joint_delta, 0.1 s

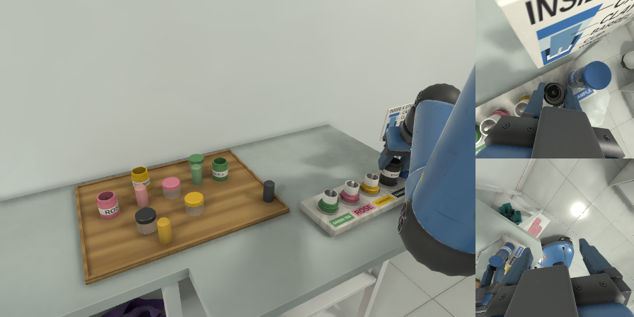R joints 0 38 77 0 -115 10, 637 -213 204, 0 0 -100, -17 -99 0, 94. L joints -21 9 94 -9 -76 19, 575 62 80, 49 -2 -87, -4 -100 0, 40. Torso joints 764. Base. Camera -104 397 475, 86 6 -51, 8 -100 1

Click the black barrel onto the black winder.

R500499503500499500500 L500501506502492499490 B500500500
